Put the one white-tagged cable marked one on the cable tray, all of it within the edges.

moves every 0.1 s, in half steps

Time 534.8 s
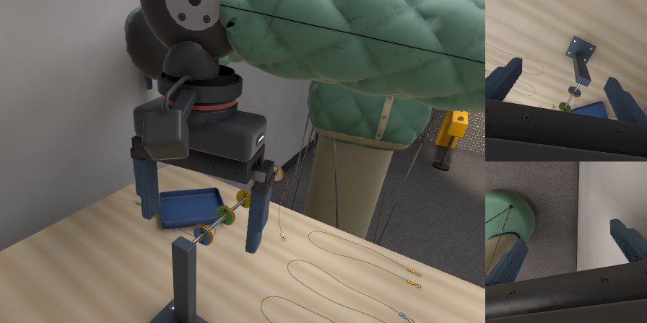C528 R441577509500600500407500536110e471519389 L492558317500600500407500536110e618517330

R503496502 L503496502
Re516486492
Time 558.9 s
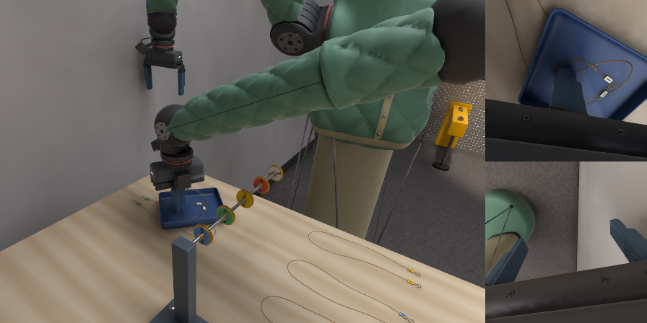C528 R441577509500600500407500536110e474418446 L470619404500600500588500548000e571506355

hold
hold
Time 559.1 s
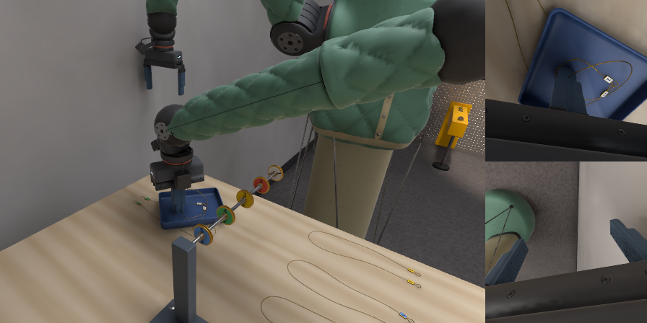C528 R441577509500600500407500536110e474418446 L470619404500600500588500548000e571506355

hold
hold
L503500502500500500520
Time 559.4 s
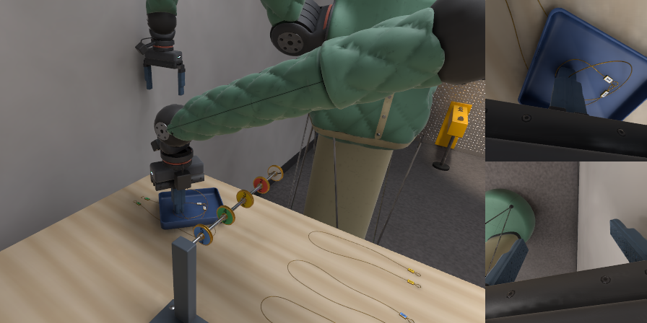C528 R441577509500600500407500536110e474418446 L470619404500600500588500548000e571506355

hold
hold
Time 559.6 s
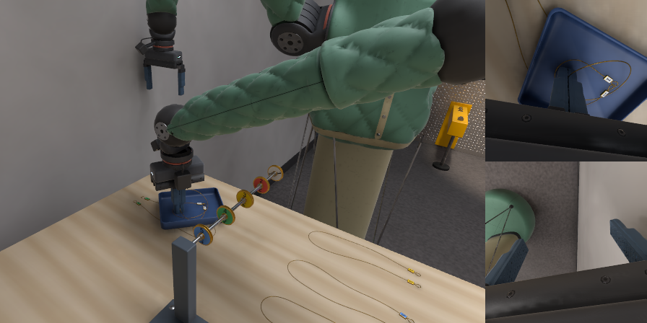C528 R441577509500600500407500536110e474418446 L470619404500600500588500548009e571506355

hold
L502496501
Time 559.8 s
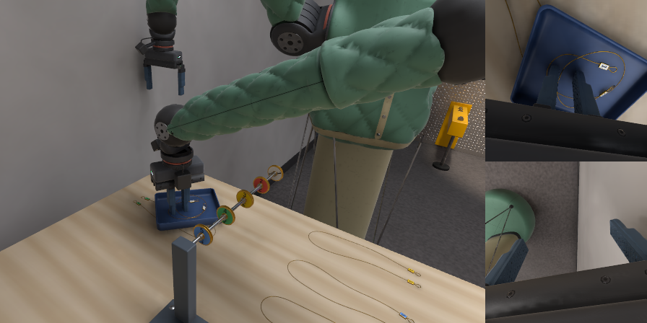C528 R441577509500600500407500536110e474418446 L470619404500600500588500548020e571506355

L502482501
L502462501
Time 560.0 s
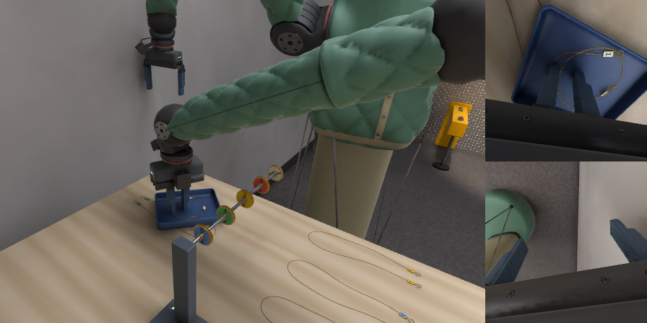C528 R441577508500600500407500536110e474418446 L470618404500600500588500548020e572506355

L504438501
L507418498500502500540
